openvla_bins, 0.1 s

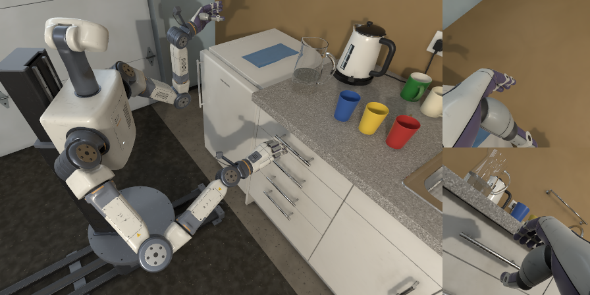R 197 24 1021, 68 8 73, 49 -79 -37, 61, tips 15 9 125, 21 85 125, 4 85 125, -13 86 121, -27 87 109. L -1 -580 1152, 98 -17 -7, 10 82 -57, 96, tips 15 12 123, 21 -106 124, 4 -106 125, -13 -107 122, -28 -104 102. Base. Camera 830, 1 -69 -72

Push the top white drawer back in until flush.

120 129 122 124 124 133 160 128 128 128 128 128 128 128 128 128 128 128 128 128 128 128 128 128 128 128 128 128 255 128 128 128 128 128 128 128 128 128 128 128 128 128 128 128 128 128 128
